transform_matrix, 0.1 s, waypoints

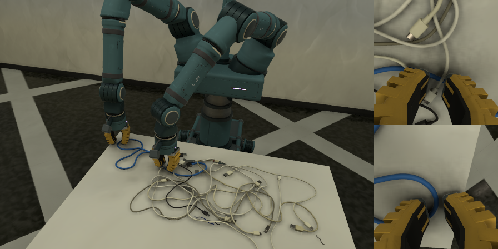R 496 -312 16, 0 0 -100, 26 -96 0, 19. L 589 -101 24, 0 0 -100, -25 -97 0, 18. Camera 1243 102 611, -83 -18 -53, -23 97 3
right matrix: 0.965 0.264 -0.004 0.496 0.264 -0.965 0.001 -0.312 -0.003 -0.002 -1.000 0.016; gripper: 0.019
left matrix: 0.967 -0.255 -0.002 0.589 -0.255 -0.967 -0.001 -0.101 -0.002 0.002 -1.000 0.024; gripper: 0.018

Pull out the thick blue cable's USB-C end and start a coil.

right matrix: 0.963 0.268 -0.002 0.506 0.268 -0.963 0.000 -0.310 -0.002 -0.001 -1.000 0.036; gripper: 0.017
left matrix: 0.969 -0.246 -0.001 0.579 -0.246 -0.969 0.000 -0.103 -0.001 0.000 -1.000 0.044; gripper: 0.016
